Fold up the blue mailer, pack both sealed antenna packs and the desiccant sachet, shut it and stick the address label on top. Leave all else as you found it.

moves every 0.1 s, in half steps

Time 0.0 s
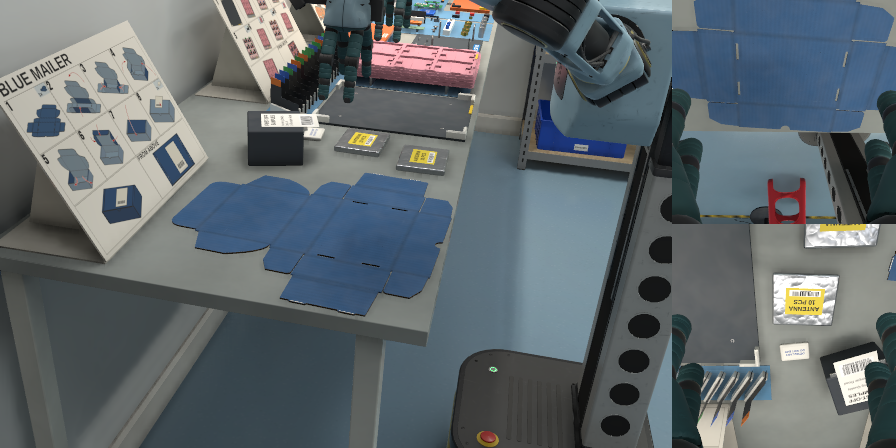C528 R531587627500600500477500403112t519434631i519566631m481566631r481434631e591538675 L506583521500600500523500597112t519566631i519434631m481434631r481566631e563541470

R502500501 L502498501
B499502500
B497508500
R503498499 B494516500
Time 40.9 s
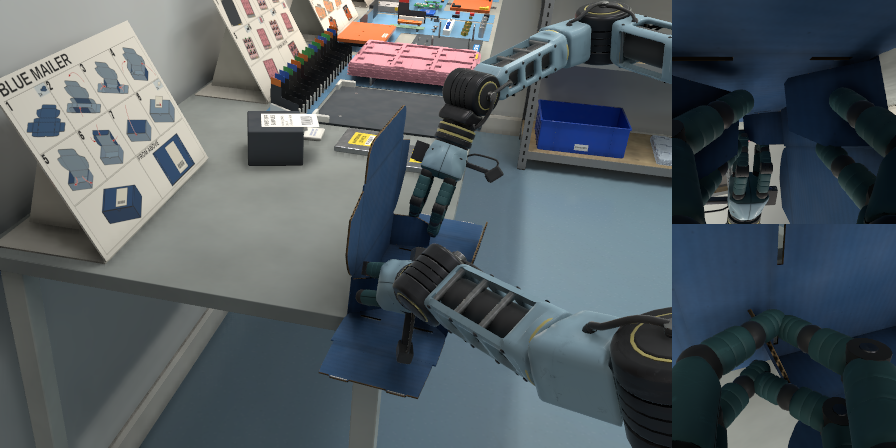C528 R538637508470590468478461411000t521494631i519503629m481487619r481482634e615572569 L527638462493557582401485502044t520534632i519474631m481462632r481533632e566586353

R443508451523498507500t497527482r500550464 Lt498495500i500496501m500505500
R450506465520500505500i500466474 Lm500506499r500496499
R466502479m500482487r500548465 Lm500507499r500496499
Rm500482486 Li500495500m500508499
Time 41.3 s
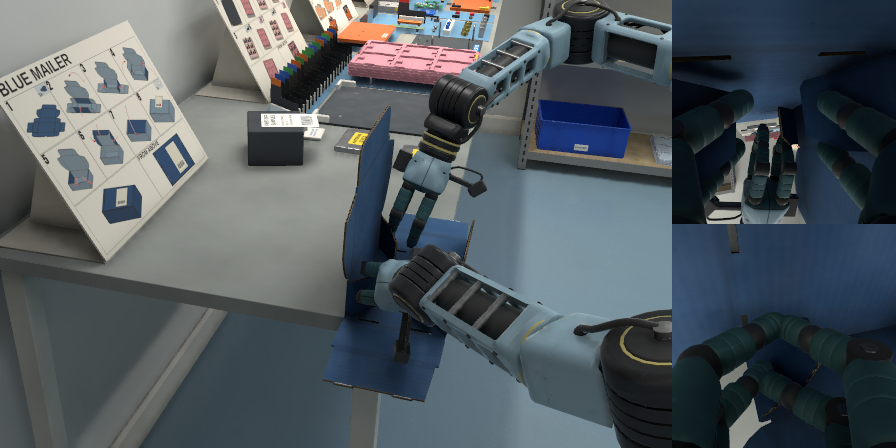C528 R530638501468592479479471407000t520494631i519503629m481490621r481485634e605570562 L527639463495557582401485504039t518528632i519473631m481465631r481531631e565587353

Ri500466473 Lm500508500r500496500
Li500494501m500508500r500496500
Lt500501499i500493501
Rt499525484i500469476m500484488r500545468 Li500492501m500507499r500496500
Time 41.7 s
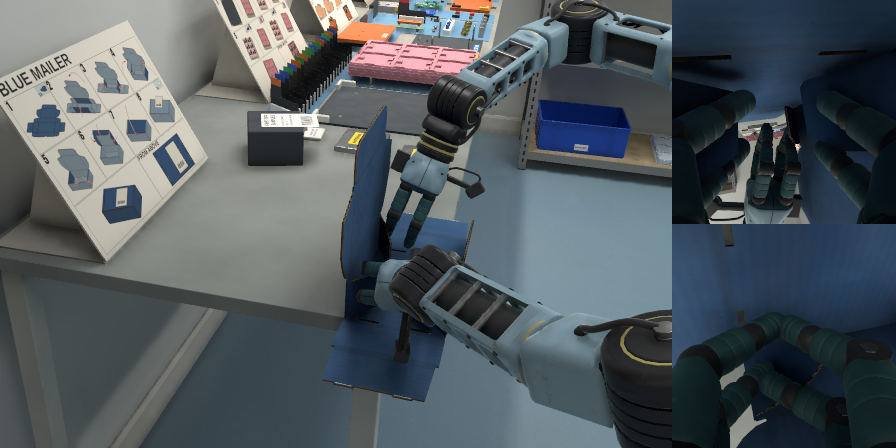C528 R530638501467592479479472406000t520494631i519503629m481490621r481485634e604570561 L527639463495557582401485504037t518528631i519475631m481469631r481529631e565587353

Rt499519489i500476484m500491494r500538477 Li500491501m500507499
Rt499513493i500485490m500498499r500530485 Li500490501m500508499
Rt499506497i500494496m500506504r500520492 Li500489501
Rt499501499i500501499m500512506r500512496 L501506498496502505500m500508499
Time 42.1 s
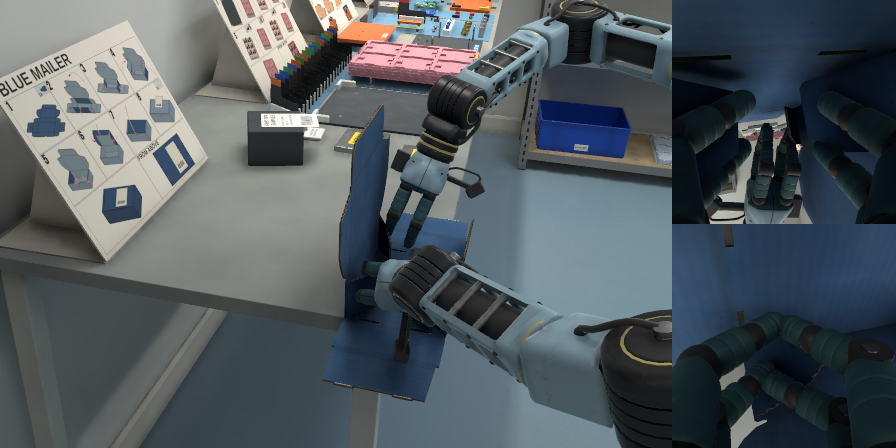C528 R530638501467592479479472406000t520494631i519504629m481493623r481486634e604570562 L527639463495557582401485504037t518528630i519475631m481469631r481528631e565587353

Ri500501500r500510496 L501508494490504511500t501502501i500488501m500508499r500498500
Rt499501499r500508497 L500512491487506514500i500488501m500508499
L498514490487506514500i500487501r500499500
L500514491
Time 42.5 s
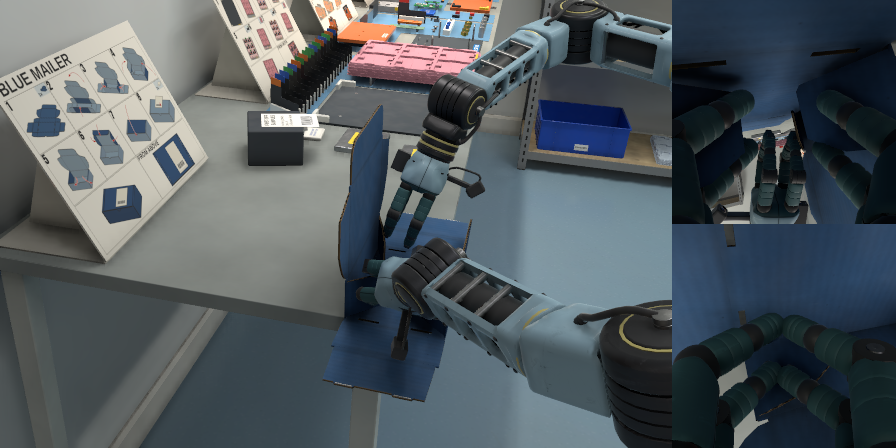C528 R530638501467592479479471407000t519493630i519506629m481503627r481491632e604570562 L526639463493560580402480507038t519528631i519474631m481474631r481528631e565585354

R502500496r500505498 Lt500503501i500486501m500502499
R511500485496504498500 Li500486501m500500499
R519500474495508497500 Lt500504501i500486501m500499500
R509500471496508498500 Lt500505501i500486501m500498500
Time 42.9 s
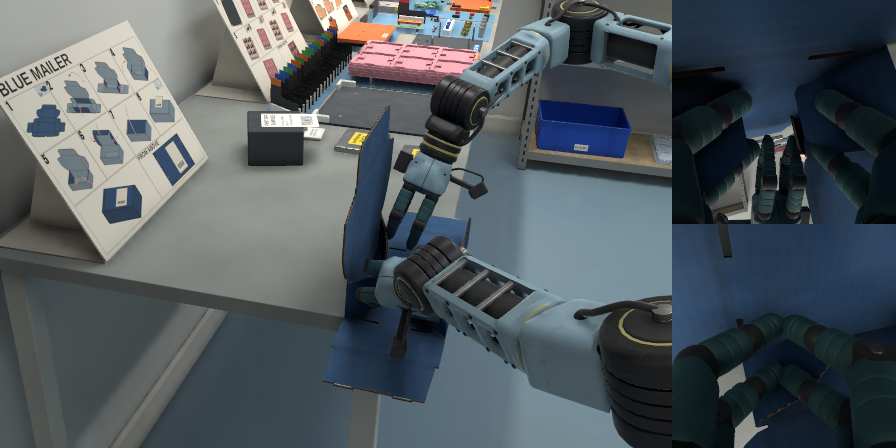C528 R531638500467592478477470407000t519493630i519506629m481504628r481492632e604570562 L526640462492562578403477508039t519527631i519472631m481475631r481528631e565584354

R490500475502506501500 L501510494i500486501m500498500r500501500
R481500484
R485500491504500502500t500502499 Lt499506501i500486501m500499500
Li500486501
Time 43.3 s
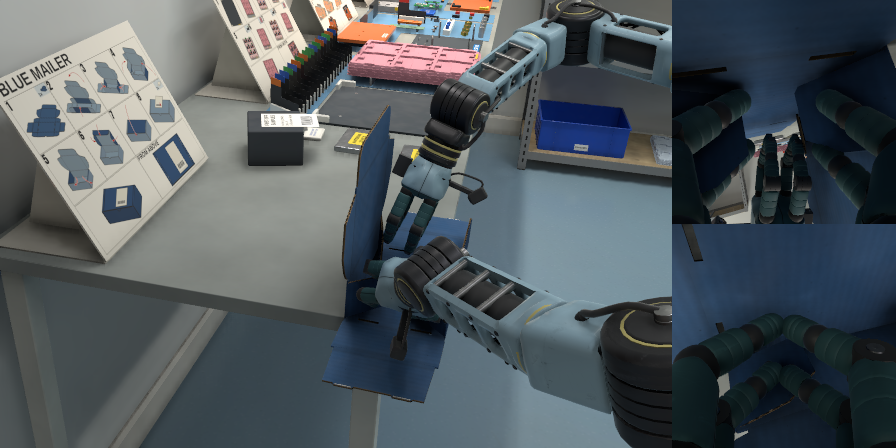C528 R530638497466592480475471408000t519493630i519506629m481504628r481492632e602570559 L526640462492562578403477508040t519527631i519472631m481472631r481528631e565584354

Lr500501500
Lt500506500i500486501
Ri500498500 Lm500500499r500501500
Lt499506500m500501500
